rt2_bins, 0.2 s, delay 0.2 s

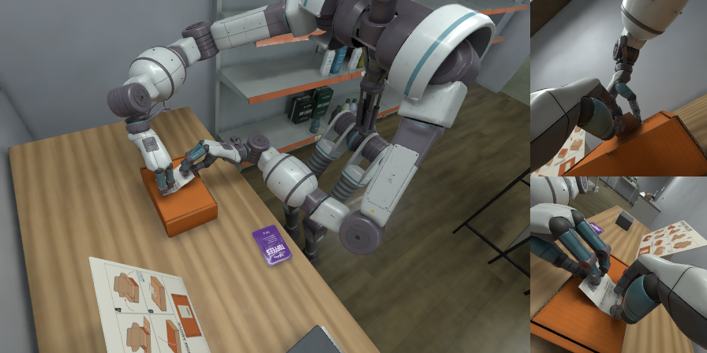R 678 -108 876, 0 -1 -100, -1 100 -1, 27, tips 21 34 153, 30 80 154, 6 82 154. L 599 -105 891, 86 2 -50, -50 -2 -86, 0, tips 22 -51 152, 29 -67 153, 6 -68 153. Base. Camera 804 499 1562, -45 -51 -73, -83 54 14

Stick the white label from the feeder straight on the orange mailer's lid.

0 128 128 128 128 128 128 196 128 128 128 128 129 128 128 128 128 128 128 128 128 128 128 255 126 133 130 128 125 130 128 128 128 128 128 128
